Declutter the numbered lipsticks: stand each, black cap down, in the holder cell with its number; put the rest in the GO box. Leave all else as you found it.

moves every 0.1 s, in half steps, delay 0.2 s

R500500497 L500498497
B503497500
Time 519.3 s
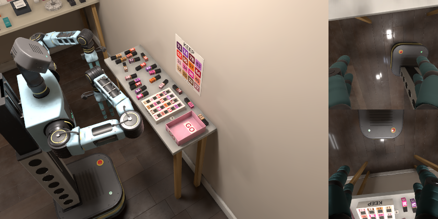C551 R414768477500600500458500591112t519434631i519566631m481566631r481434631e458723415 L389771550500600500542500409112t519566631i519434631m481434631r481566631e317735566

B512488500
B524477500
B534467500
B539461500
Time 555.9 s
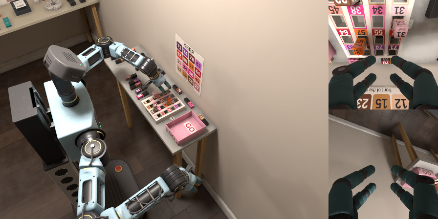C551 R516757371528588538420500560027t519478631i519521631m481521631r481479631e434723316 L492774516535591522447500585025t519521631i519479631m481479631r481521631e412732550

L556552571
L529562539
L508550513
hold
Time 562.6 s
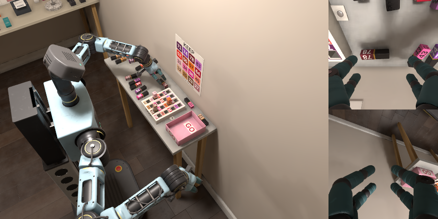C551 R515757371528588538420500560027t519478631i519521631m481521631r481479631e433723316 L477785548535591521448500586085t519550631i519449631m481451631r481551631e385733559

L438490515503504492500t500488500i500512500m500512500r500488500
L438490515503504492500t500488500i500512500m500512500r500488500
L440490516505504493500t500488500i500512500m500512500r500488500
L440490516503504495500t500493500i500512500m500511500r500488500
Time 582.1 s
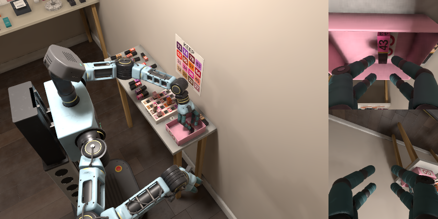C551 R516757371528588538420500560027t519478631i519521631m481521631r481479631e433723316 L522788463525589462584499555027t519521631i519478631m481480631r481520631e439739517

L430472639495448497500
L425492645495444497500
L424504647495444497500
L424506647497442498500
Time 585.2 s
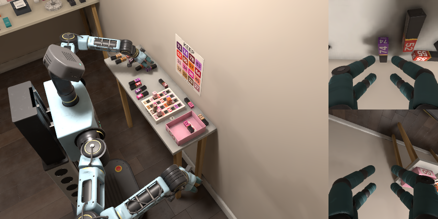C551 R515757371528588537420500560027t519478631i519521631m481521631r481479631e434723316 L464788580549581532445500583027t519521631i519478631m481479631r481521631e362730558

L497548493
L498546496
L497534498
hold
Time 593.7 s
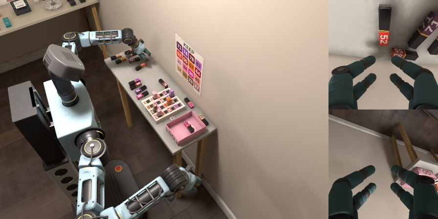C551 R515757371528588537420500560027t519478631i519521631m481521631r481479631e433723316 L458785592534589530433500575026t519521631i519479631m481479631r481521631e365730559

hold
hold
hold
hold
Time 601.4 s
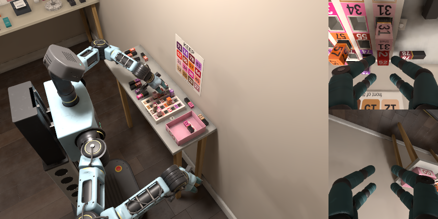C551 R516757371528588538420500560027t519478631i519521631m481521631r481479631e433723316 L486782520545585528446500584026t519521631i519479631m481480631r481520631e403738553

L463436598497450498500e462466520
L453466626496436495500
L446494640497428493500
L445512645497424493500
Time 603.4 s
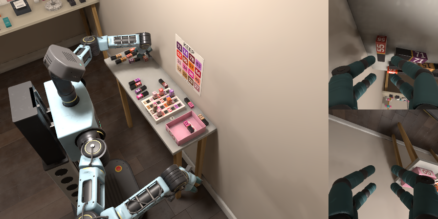C551 R515757371528588537420500560027t519478631i519521631m481521631r481479631e433723316 L453787604482583553414513451026t519521631i519479631m481479631r481521631e388737558

L506518502501500496500
L512536504502500494500
L512552504
L508552503
L500536500498508503500
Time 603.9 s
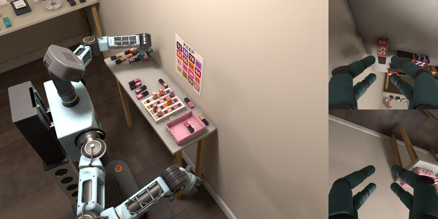C551 R515757371528588538420500560027t519478631i519521631m481521631r481479631e433723316 L455790604484583553414515451026t519521631i519479631m481479631r481521631e389738558

L496518499496514509500
L494504498492520514500
L494502498492522514500t500501500
L494502498491524516500
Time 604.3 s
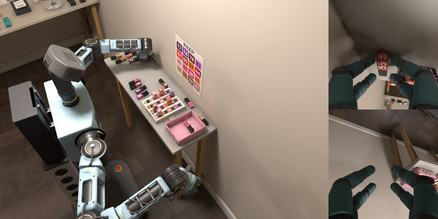C551 R515757371528588537420500560027t519478631i519521631m481521631r481479631e433723316 L456797604485583553412513454025t519520631i519479631m481479631r481521631e390740557

L494502498494522515500
L496500499496516512500
hold
hold
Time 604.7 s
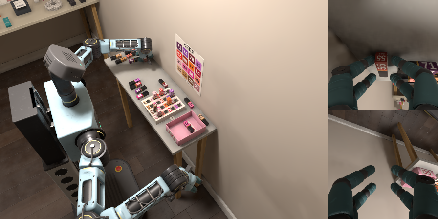C551 R515757371528588537420500560027t519478631i519521631m481521631r481479631e433723316 L455797604484584552406503465026t519521631i519479631m481479631r481521631e390740557

hold
Lt500495500i500505500m500505500r500496500
hold
Lt500495500i500505500m500505500r500496500
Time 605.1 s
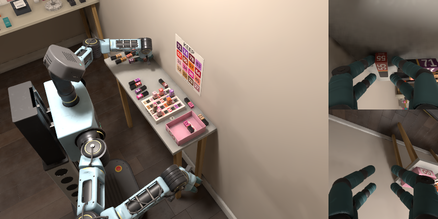C551 R515757371528588537420500560027t519478631i519521631m481521631r481479631e433723316 L455797604483584552405500469026t519521631i519479631m481479631r481521631e390740557

Lt500499500m500502500r500499500
Li500502499
hold
L498500499
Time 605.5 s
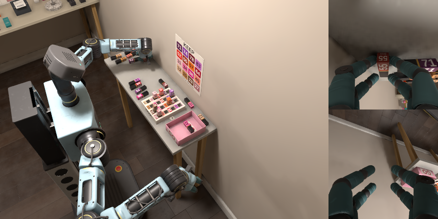C551 R515757371528588537420500560027t519478631i519521631m481521631r481479631e433723316 L455797604483584552405500469018t519517631i519483632m481484631r481517631e390740557

hold
Li500501500
hold
L498494499
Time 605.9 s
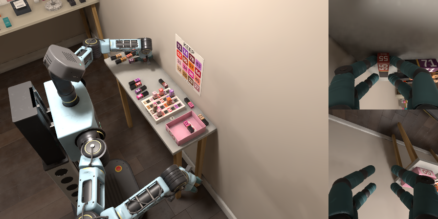C551 R515757371528588537420500560027t519478631i519521631m481521631r481479631e433723316 L455797604483584552405500469018t519517631i519483631m481484631r481517631e390740557

L498464499t500498500i500502500r500499500
L498428499503500500500m500501500
L498384496506502502500e490460508
L501360488508508503500i500502499e491450509
L512366465506530502500t500499499e477456508
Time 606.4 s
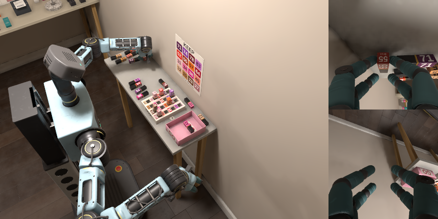C551 R515757371528588537420500560027t519478631i519521631m481521631r481479631e433723316 L455795604483584552405500469018t519517631i519483631m481484631r481517631e390738557

L524390438503556502500e463468508
L533422418500576500500e455476508
L536448410499584502500
L537468406497586500500
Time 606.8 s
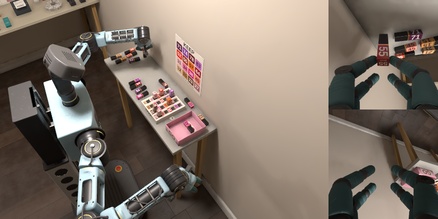C551 R515757371528588537420500560027t519478631i519521631m481521631r481479631e433723316 L456773601488582556402501478018t519517631i519483631m481485631r481516631e386731559

L538478404497586500500
L539484403497586500500
L539484403496588502500
L540484401496588502500
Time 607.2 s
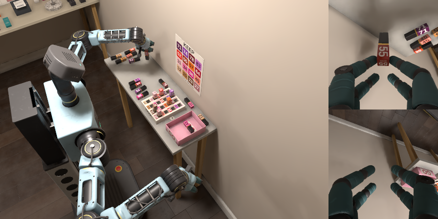C551 R515757371528588538420500560027t519478631i519521631m481521631r481479631e434723316 L464763584518582554405500532018t519517631i519483631m481485631r481516631e378729560

L537484402496588502500
L538486400496588502500
L538484400496588502500
L538484400498588503500
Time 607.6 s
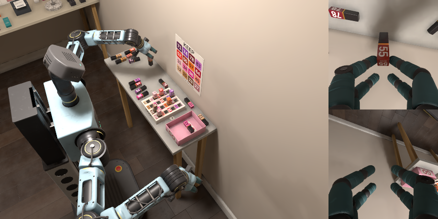C551 R515757371528588537420500560027t519478631i519521631m481521631r481479631e434723316 L471761567541583538433500574018t519517631i519483631m481485631r481516631e375728560

L537484399499588502500
L535484398499588502500e534496500
L535484398499588502500
L534484399499588502500
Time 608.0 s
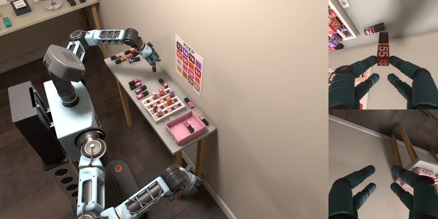C551 R515757371528588537420500560027t519478631i519521631m481521631r481479631e434723316 L477759552551584516471499596018t519517631i519483631m481485631r481516631e377728560

L534484399499588502500
L532486398499588502500
L531490400500588503500
L530502401500586503500
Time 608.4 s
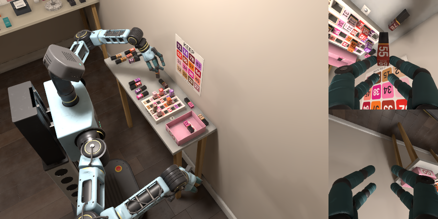C551 R515757371528588537420500560027t519478631i519521631m481521631r481479631e433723316 L484756532550585486528499596018t519517631i519483631m481485631r481516631e385728559

L528518405502582501500
L521540424500566500500e567518474
L513552446501546498500e543518481
L505544472500524500500
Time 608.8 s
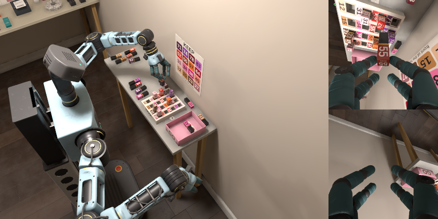C551 R516757371528588537420500560027t519478631i519521631m481521631r481479631e433723316 L490756514535586464571500570018t519517631i519483631m481485631r481516631e400730556

hold
hold
hold
L499498502501500498500
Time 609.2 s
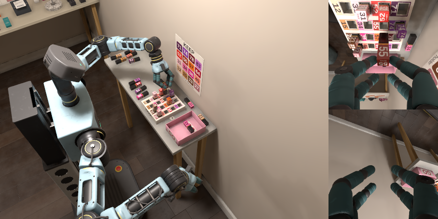C551 R516757371528588537420500560027t519478631i519521631m481521631r481479631e433723316 L491763507527587458584500554018t519517631i519483631m481485631r481516631e405732553

hold
hold
hold
hold
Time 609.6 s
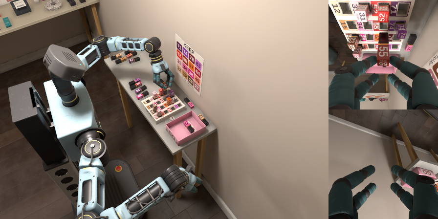C551 R516757371528588538420500560027t519478631i519521631m481521631r481479631e433723316 L492763507527587458585500553018t519517631i519483631m481485631r481516631e405732553

L496500502
hold
hold
L496498502
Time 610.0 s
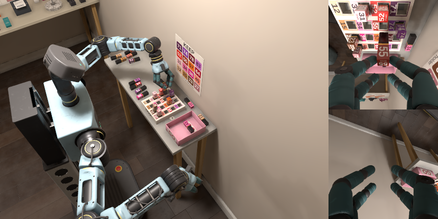C551 R516757371528588538420500560027t519478631i519521631m481521631r481479631e433723316 L492763507527587458585500553018t519517631i519483631m481485631r481516631e405732553

hold
hold
hold
L500518497499500502500
L501536496499502502500
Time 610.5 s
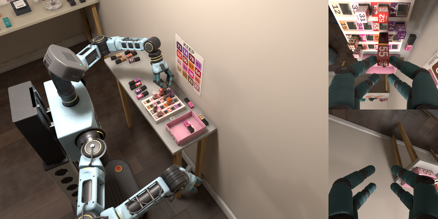C551 R516757371528588538420500560027t519478631i519521631m481521631r481479631e433723316 L491763507527587458585500553018t519517631i519483631m481485631r481516631e405732553

L501548496
L498548499
L497546500
L497542500
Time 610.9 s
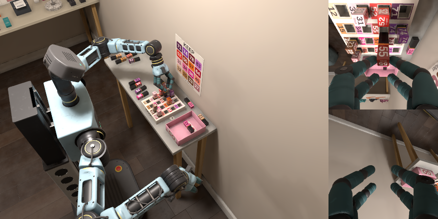C551 R516757371528588538420500560027t519478631i519521631m481521631r481479631e433723316 L492769507526587457585501553018t519517631i519483631m481485631r481516631e405734553

L497540500
L496540502
L496540502
L497536500
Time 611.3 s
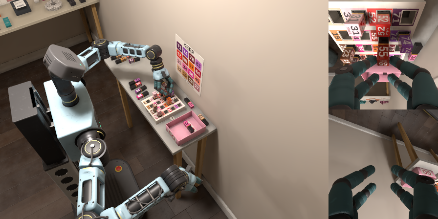C551 R515757371528588538420500560027t519478631i519521631m481521631r481479631e433723316 L492776507526587457585501553018t519517631i519483631m481485631r481516631e405738553

L497526500
hold
hold
hold
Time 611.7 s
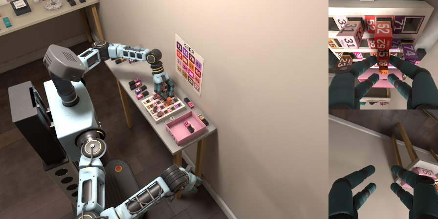C551 R516757371528588538420500560027t519478631i519521631m481521631r481479631e433723316 L491782507526587457585501553018t519517631i519483631m481485631r481516631e404740552

hold
Lt500499500i500501500
Lt500501500i500499500m500499500r500501500
Lt500504500i500496500m500496500r500504500
hold
Lm500495500
L497492500
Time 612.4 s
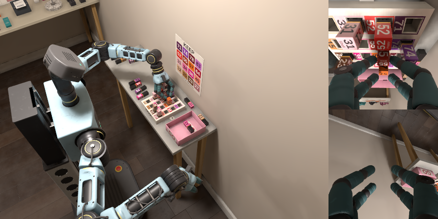C551 R516757371528588538420500560027t519478631i519521631m481521631r481479631e433723316 L491783507526587457585500553022t519519631i519481631m481483631r481518631e404740552

L496464502r500501500
L491434509500496500500e494472508
L470416540500484500500e462460522
L442422572500472500500r500501500
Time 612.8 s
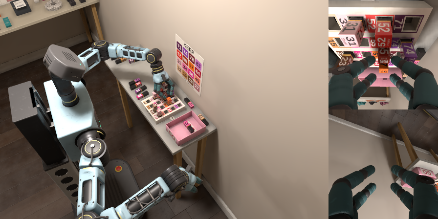C551 R516757371528588538420500560027t519478631i519521631m481521631r481479631e433723316 L491780507526587457585501553026t519521631i519479631m481479631r481520631e404740553

L419450602500460500500
L407480616502456501500
L402502622500452503500
L402512622500452503500
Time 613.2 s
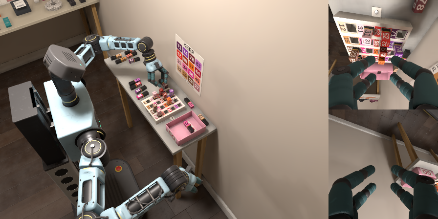C551 R515757371528588538420500560027t519478631i519521631m481521631r481479631e433723316 L482768519533587463575500567026t519521631i519479631m481479631r481521631e393734557

L402516622500452503500
L401516621500452503500
L401514624500452503500
L401514624500452503500
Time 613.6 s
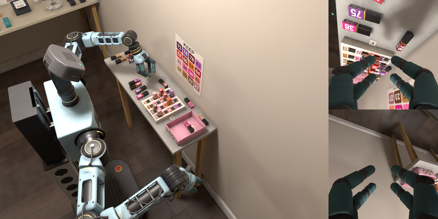C551 R515757371528588538420500560027t519478631i519521631m481521631r481479631e433723316 L466770540542587474553500585026t519521631i519479631m481479631r481521631e370730559

L402516622502452504500
L401516621502452504500
L402514622502452504500e431474466
L402514622500452503500e442478467
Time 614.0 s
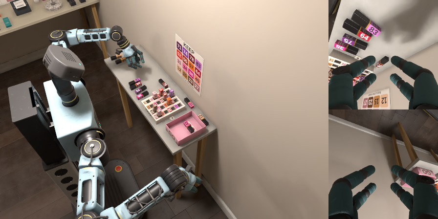C551 R515757371528588538420500560027t519478631i519521631m481521631r481479631e434723316 L450772562546588486527501596026t519521631i519479631m481479631r481521631e351724555

L402514622500450503500e450488470
L400514623500450503500e464484475
L400514623500450503500e471490479
L401516621500452503500
